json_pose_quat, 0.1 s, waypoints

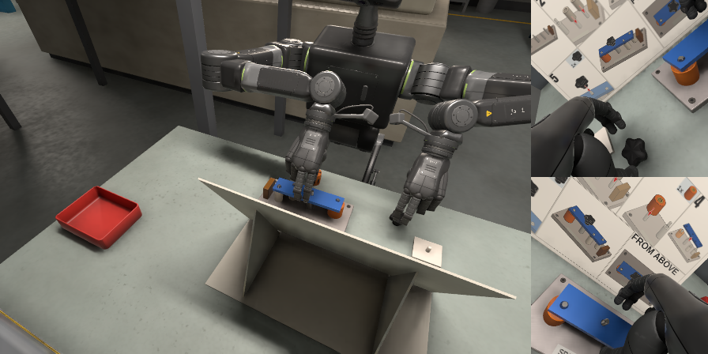R 509 22 933, 0 0 -100, 100 0 0, 58, tips 15 10 124, 23 83 125, 6 83 125, -10 41 61, -21 39 56. L 449 239 907, 0 0 -100, -100 6 0, 51, tips 15 -15 124, 24 -80 125, 7 -81 125, -10 -40 66, -22 -39 60. Base. Camera 1004 149 1426, -66 -32 -68, -44 90 1
{"right": {"position": [0.509, 0.022, 0.933], "rotation": [0.001, -0.707, -0.707, 0.001], "gripper": 0.058, "thumb": [0.015, 0.010, 0.124], "index": [0.023, 0.083, 0.125], "middle": [0.006, 0.083, 0.125], "ring": [-0.010, 0.041, 0.061], "little": [-0.021, 0.039, 0.056]}, "left": {"position": [0.449, 0.239, 0.907], "rotation": [0.000, 0.685, -0.729, 0.001], "gripper": 0.051, "thumb": [0.015, -0.015, 0.124], "index": [0.024, -0.080, 0.125], "middle": [0.007, -0.081, 0.125], "ring": [-0.010, -0.040, 0.066], "little": [-0.022, -0.039, 0.060]}, "base": [0.000, 0.000, 0.000]}

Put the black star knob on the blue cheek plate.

{"right": {"position": [0.509, 0.013, 0.956], "rotation": [0.000, -0.707, -0.707, 0.000], "ring": [-0.010, 0.039, 0.064], "little": [-0.021, 0.040, 0.059]}, "left": {"position": [0.449, 0.239, 0.893], "rotation": [0.001, 0.707, -0.707, 0.001], "gripper": 0.044, "thumb": [0.015, -0.021, 0.124], "index": [0.024, -0.076, 0.125], "middle": [0.007, -0.078, 0.125], "ring": [-0.010, -0.040, 0.065], "little": [-0.021, -0.039, 0.059]}}
